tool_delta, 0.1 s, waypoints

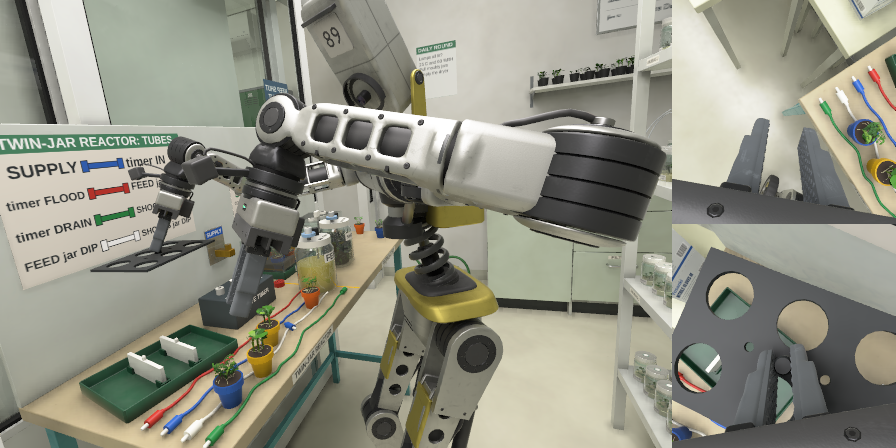R -408 166 752, -44 89 -14, -31 0 95, 13. L -131 162 392, -39 91 -16, -39 0 92, 25. Base. Camera 408, -2 21 98, 99 10 0

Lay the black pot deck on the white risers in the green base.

R498491507500500500487 L499499500 B500500500
